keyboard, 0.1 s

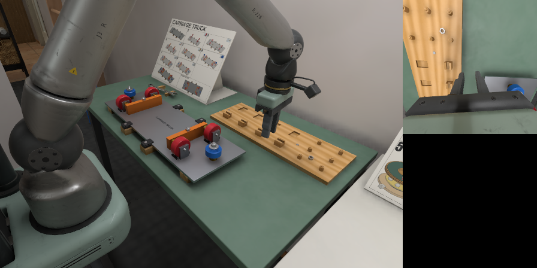R 189 360 569, 0 100 0, -67 0 -75, 26. Base. Camera 423, 1 55 84, 100 -1 0

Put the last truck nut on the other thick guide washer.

> d14 f2 s3 q4
